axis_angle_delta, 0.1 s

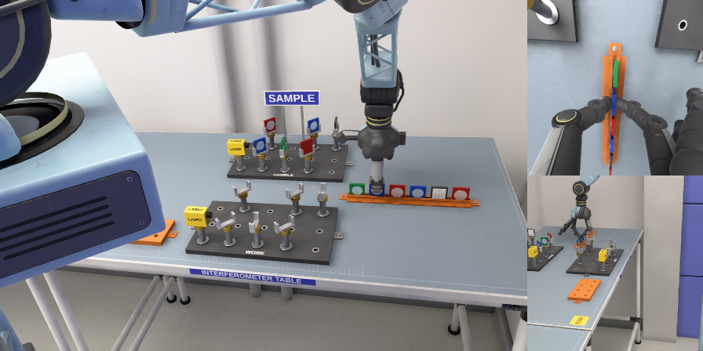R 797 387 55, 5 6 -100, 63 78 8, 0, tips 0 -15 175, 30 118 162, 0 8 177, -30 118 163. Base. Camera 131 -454 737, 33 79 -52, 90 -43 -10

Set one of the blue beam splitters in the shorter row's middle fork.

position: -0.1 0.0 2.5; rotation: -0.01 0.01 1.00 1.0; gripper: 0.0; thumb: 0.0 1.2 -0.5; index: 0.0 -0.8 0.6; middle: 0.0 -1.8 -0.9; ring: 0.0 -0.8 0.6
base: 0.0 0.0 0.0
